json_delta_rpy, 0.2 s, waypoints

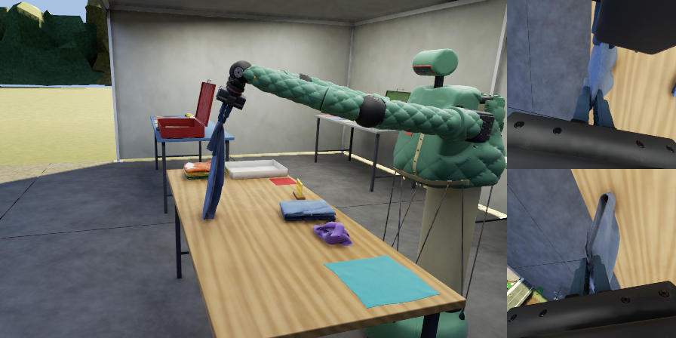R 1077 -139 453, 40 12 -91, -91 20 -37, 8. L 1094 -56 454, 32 -28 -91, -91 20 -38, 8. Base. Camera 1439 1424 644, -30 -92 -25, -95 30 3

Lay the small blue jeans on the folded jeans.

{"right": {"position": {"x": -14.6, "y": 2.8, "z": -17.9}, "rotation": {"roll": 0.2, "pitch": 0.0, "yaw": -0.1}, "grip": 0.04}, "left": {"position": {"x": -13.9, "y": 3.9, "z": -18.0}, "rotation": {"roll": -0.1, "pitch": 0.1, "yaw": -0.2}, "grip": 0.04}, "base": {"forward": 0.0, "left": -0.2, "turn_left": 0.0}}
